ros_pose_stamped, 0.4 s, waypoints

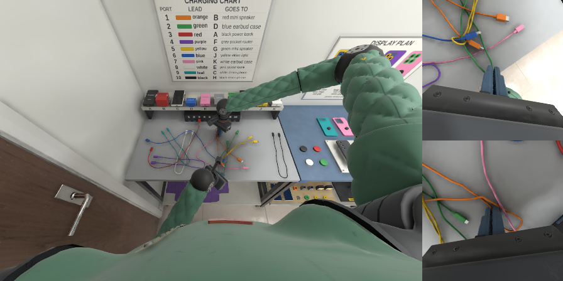R 681 -156 816, -8 11 -99, 80 60 0, 3. L 407 -114 840, 35 -48 -81, -82 -58 -1, 2. Base. Head -9 54. Camera 132 -15 1549, 57 -9 -82, -16 -99 0
right_pose: {position: {x: 0.6808, y: -0.1560, z: 0.8158}, orientation: {x: -0.448, y: -0.891, z: -0.030, w: 0.063}}
right_gripper: {position: 0.0025}
left_pose: {position: {x: 0.4071, y: -0.1143, z: 0.8400}, orientation: {x: 0.844, y: -0.438, z: 0.277, w: 0.140}}
left_gripper: {position: 0.0023}
base: {forward: 0.0000, left: 0.0000, turn_left: 0.000}
head: {pan: -0.164, tilt: 0.948}

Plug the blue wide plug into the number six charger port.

right_pose: {position: {x: 0.6812, y: -0.1561, z: 0.8160}, orientation: {x: -0.449, y: -0.891, z: -0.030, w: 0.062}}
right_gripper: {position: 0.0000}
left_pose: {position: {x: 0.3939, y: -0.1163, z: 0.8406}, orientation: {x: 0.844, y: -0.438, z: 0.277, w: 0.140}}
left_gripper: {position: 0.0003}
